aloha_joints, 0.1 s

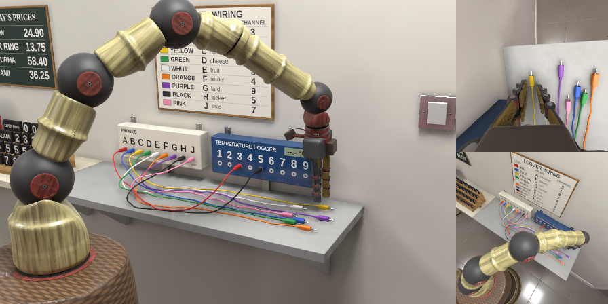R joints 37 28 22 74 8 48 48, 616 -410 51, 17 0 -99, -99 1 -17, 22. Torso joints 146. Base. Camera -637 -837 549, 83 48 -28, 49 -87 -3
[0.653, 0.497, 0.382, 1.284, 0.142, 0.841, 0.837, 0.16, 0.146, 0.000, 0.000, 0.000]

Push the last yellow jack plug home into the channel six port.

[0.651, 0.507, 0.385, 1.280, 0.142, 0.834, 0.838, 0.16, 0.146, 0.000, 0.000, 0.000]
